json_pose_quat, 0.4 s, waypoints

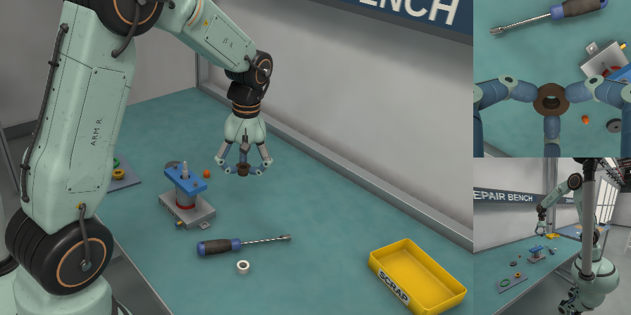R 409 56 1032, -1 0 -100, -29 96 1, 30, tips 0 -24 132, 20 11 131, -20 11 131. Base. Camera -145 -513 1591, 57 61 -55, 74 -67 3
{"arm": {"position": [0.409, 0.056, 1.032], "rotation": [0.004, 0.145, -0.989, -0.003], "gripper": 0.030, "thumb": [0.000, -0.024, 0.132], "index": [0.020, 0.011, 0.131], "middle": [-0.020, 0.011, 0.131]}, "base": [0.000, 0.000, 0.000]}

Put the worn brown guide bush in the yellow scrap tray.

{"arm": {"position": [0.474, -0.077, 1.004], "rotation": [0.004, 0.019, -1.000, 0.001], "gripper": 0.015, "thumb": [0.000, -0.020, 0.130], "index": [0.013, 0.007, 0.127], "middle": [-0.013, 0.007, 0.127]}}
